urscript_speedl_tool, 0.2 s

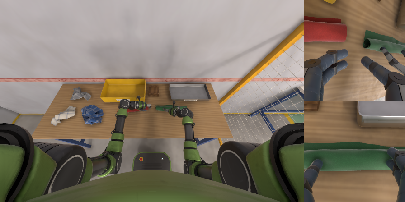R 182 843 442, 0 77 64, 99 -7 8, 119, tips 0 -69 146, 12 67 147, -12 67 146. L -40 785 414, 41 87 26, 89 -45 9, 24, tips 0 21 145, 12 -20 147, -12 -20 146. Base. Head 0 58. Camera 881, 0 85 53, 100 0 0

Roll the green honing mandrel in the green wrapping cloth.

speedl(in_tool([0.027, 0.003, 0.016, -0.02, 0.00, 0.02]), a=5) # right
rq_move(16) # right
set_thumb([0.000, 0.000, 0.000]) # right
set_index([0.000, 0.000, 0.000]) # right
set_middle([0.000, 0.000, 0.000]) # right
speedl(in_tool([0.000, 0.000, 0.000, 0.00, 0.00, 0.00]), a=5) # left
rq_move(206) # left
set_thumb([0.000, 0.000, 0.000]) # left
set_index([0.000, 0.000, 0.000]) # left
set_middle([0.000, 0.000, 0.000]) # left
set_base([0.000, 0.000, 0.00])
set_head([0.00, 0.00])
